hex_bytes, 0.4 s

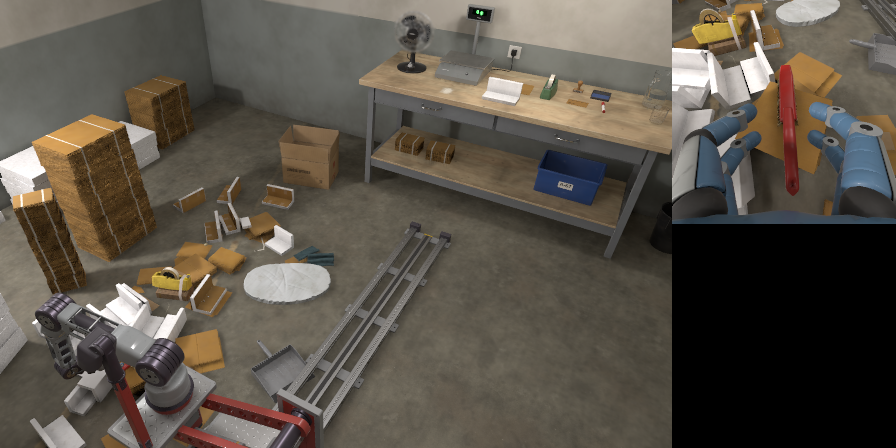R -992 1883 1450, 41 62 67, 85 0 -52, 58, tips 18 -37 147, 18 36 146, -18 36 146, -18 -37 146. Base. Camera 2169, 0 61 79, 100 0 0

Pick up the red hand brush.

8008008008008008008B48008008008008008008008008008008008007FC8B8801
